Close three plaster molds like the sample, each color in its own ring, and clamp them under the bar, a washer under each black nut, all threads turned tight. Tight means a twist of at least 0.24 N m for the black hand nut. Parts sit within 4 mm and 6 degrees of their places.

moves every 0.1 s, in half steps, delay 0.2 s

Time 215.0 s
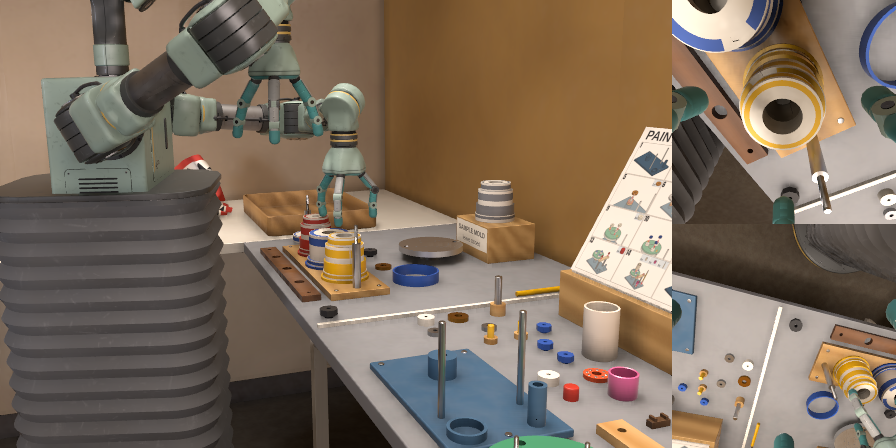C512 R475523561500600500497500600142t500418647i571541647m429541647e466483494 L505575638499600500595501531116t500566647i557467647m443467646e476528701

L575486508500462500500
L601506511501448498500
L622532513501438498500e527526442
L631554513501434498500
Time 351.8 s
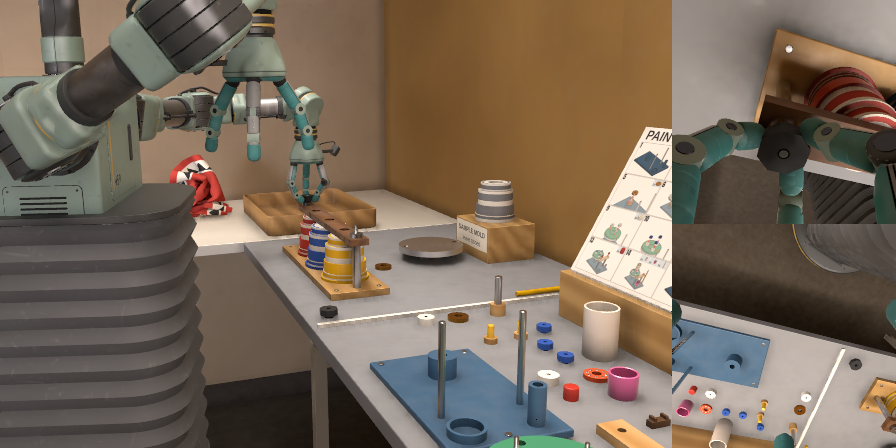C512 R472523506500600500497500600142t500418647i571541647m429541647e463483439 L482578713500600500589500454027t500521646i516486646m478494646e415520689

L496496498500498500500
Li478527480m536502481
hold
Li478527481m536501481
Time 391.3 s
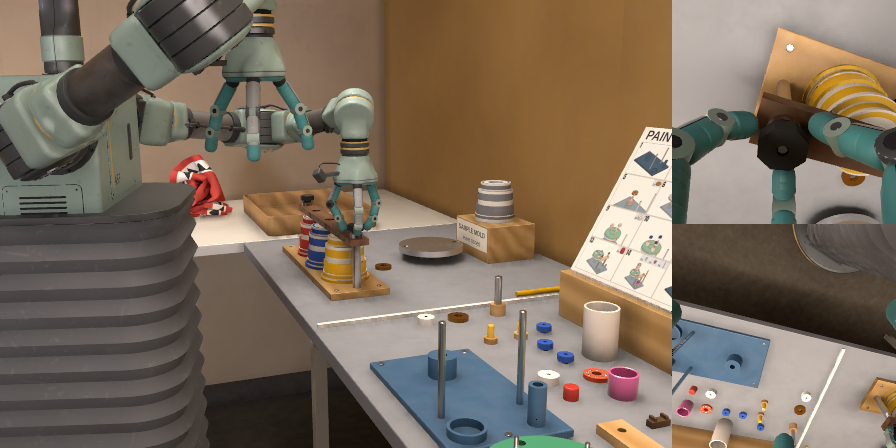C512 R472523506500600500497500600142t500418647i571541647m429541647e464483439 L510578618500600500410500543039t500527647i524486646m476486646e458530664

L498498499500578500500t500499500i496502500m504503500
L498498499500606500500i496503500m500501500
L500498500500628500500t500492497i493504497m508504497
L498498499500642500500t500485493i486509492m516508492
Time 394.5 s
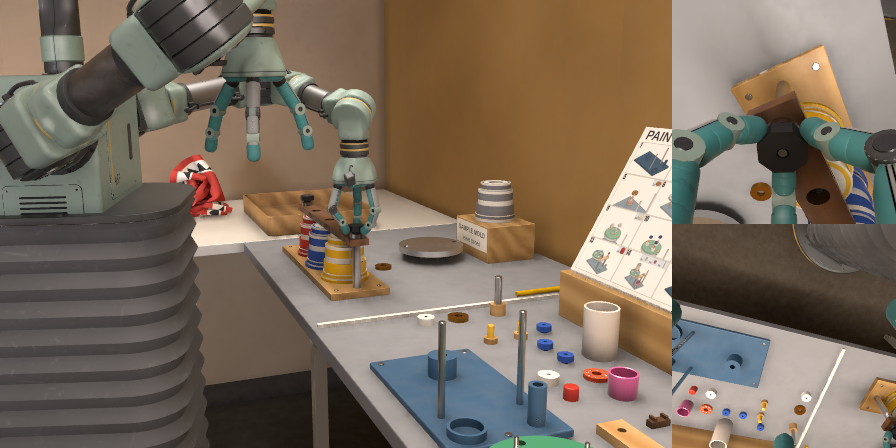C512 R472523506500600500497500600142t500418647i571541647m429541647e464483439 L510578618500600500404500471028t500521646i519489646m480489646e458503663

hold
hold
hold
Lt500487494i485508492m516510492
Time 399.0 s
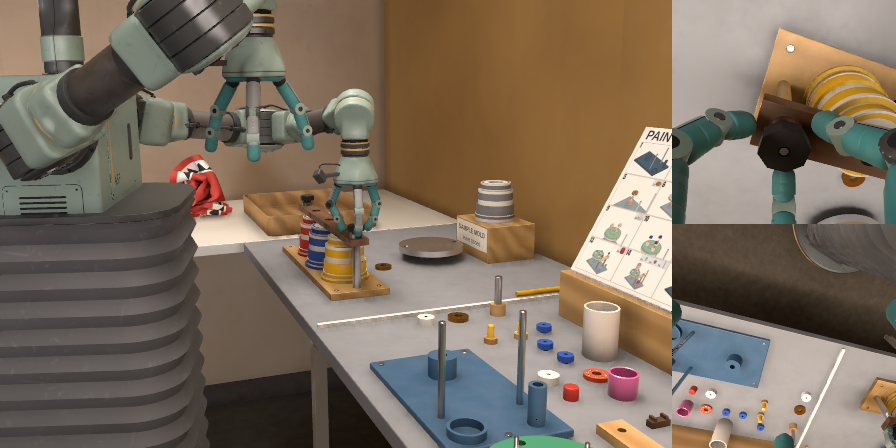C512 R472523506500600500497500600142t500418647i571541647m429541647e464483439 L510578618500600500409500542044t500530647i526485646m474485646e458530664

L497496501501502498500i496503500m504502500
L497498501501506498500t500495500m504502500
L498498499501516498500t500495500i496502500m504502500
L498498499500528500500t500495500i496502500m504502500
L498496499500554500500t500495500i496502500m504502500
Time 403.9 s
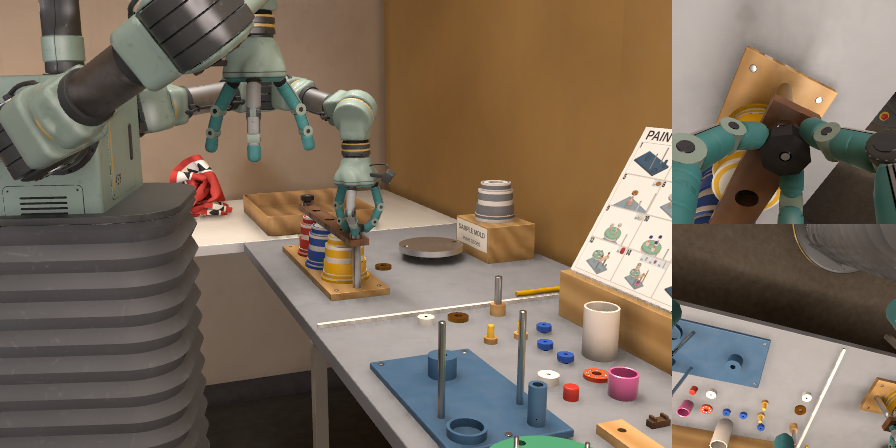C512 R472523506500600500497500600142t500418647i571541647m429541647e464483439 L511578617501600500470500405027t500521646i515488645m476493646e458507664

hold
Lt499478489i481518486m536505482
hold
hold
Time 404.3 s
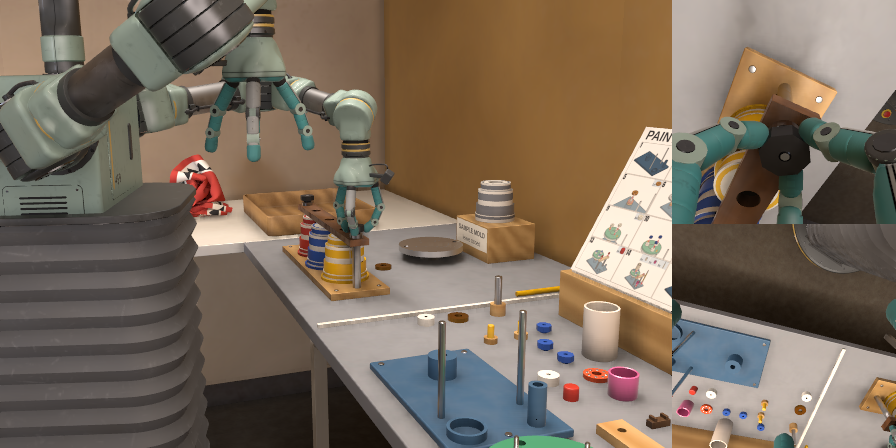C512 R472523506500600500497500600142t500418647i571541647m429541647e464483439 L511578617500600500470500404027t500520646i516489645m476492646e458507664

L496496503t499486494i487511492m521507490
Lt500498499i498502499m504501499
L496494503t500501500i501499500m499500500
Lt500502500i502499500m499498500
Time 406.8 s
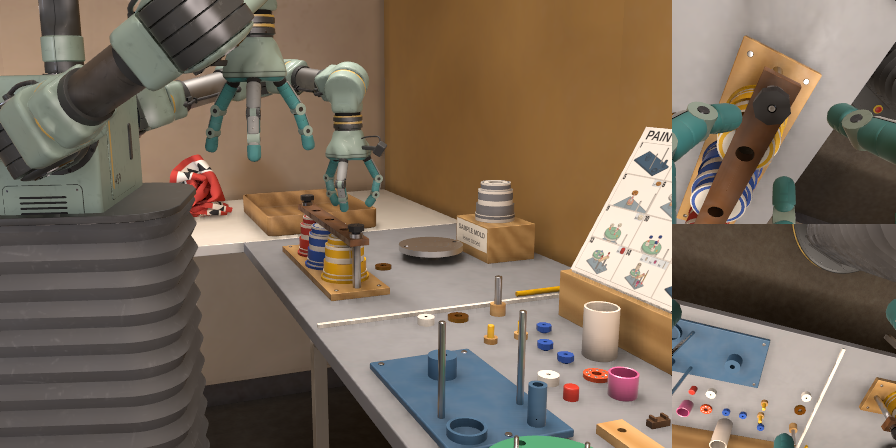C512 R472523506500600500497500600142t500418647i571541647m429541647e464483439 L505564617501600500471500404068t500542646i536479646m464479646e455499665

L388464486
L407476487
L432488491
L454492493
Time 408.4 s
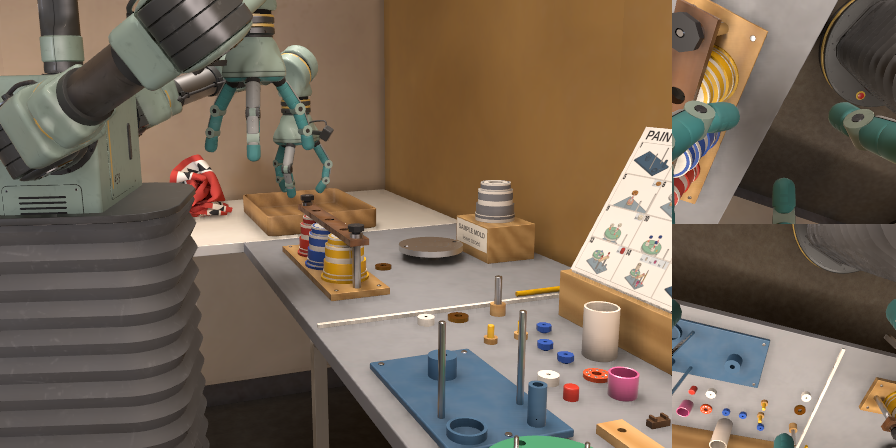C512 R472523506500600500497500600142t500418647i571541647m429541647e464483439 L481556613500600500471500404069t500543646i537479646m463478646e444496674

hold
hold
hold
hold
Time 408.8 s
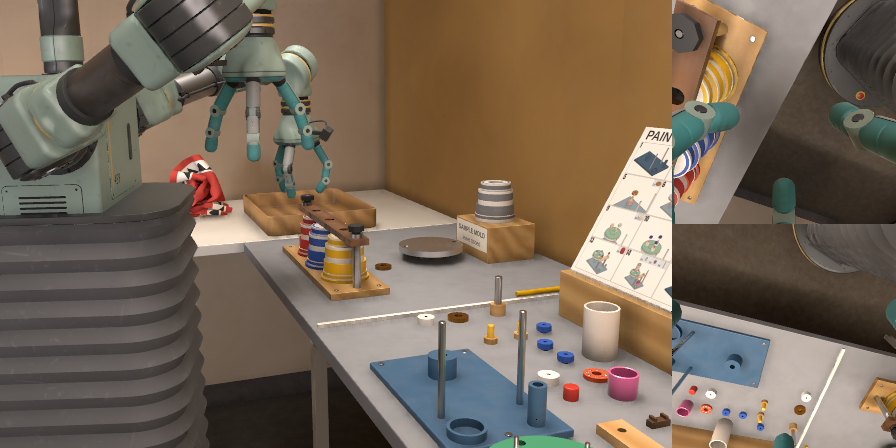C512 R472523506500600500497500600142t500418647i571541647m429541647e464483439 L481556613500600500471500404069t500543646i537479646m463478646e444496674

hold
hold
hold
hold
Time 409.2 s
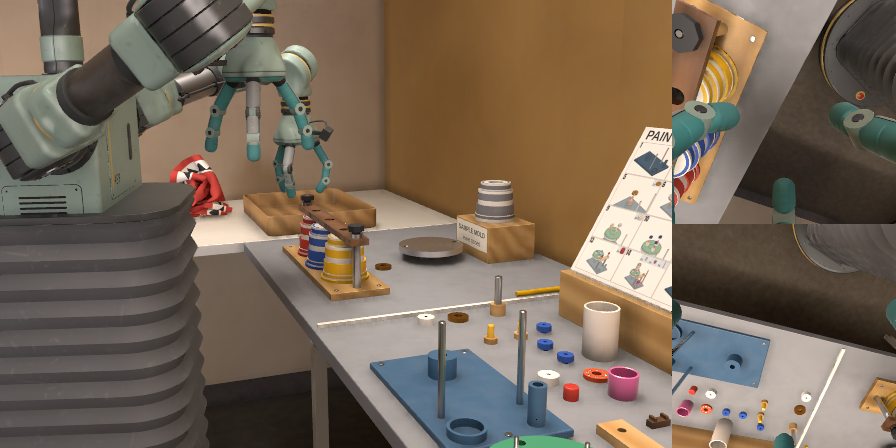C512 R472523506500600500497500600142t500418647i571541647m429541647e464483439 L481556613500600500471500404069t500543646i537479646m463478646e444496674

done
